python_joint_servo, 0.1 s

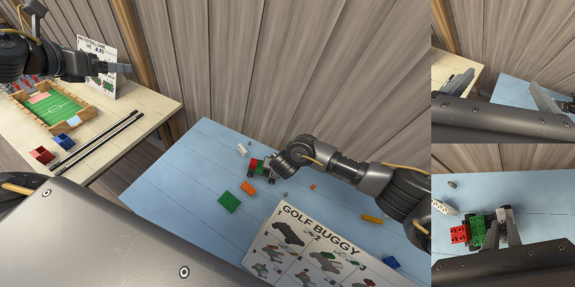R joints 67 10 -93 84 -65 -49 -30, 583 -42 69, 50 4 -86, 7 -100 0, 15. L joints 52 113 -31 142 -44 -13 -48, 425 474 492, 88 -3 -48, -3 -100 2, 110. Torso joints 767. Base. Camera 119 31 717, 58 25 -77, 40 -92 0
right.servo_j([1.175, 0.166, -1.625, 1.465, -1.129, -0.855, -0.524])
right.gripper.move(0.015)
left.servo_j([0.904, 1.973, -0.547, 2.486, -0.769, -0.227, -0.839])
left.gripper.move(0.110)
torso.move(0.767)
base.move(0.000, 0.000, 0.000)

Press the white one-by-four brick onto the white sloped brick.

right.servo_j([1.174, 0.166, -1.626, 1.463, -1.125, -0.855, -0.526])
right.gripper.move(0.028)
left.servo_j([0.905, 1.974, -0.547, 2.486, -0.769, -0.227, -0.839])
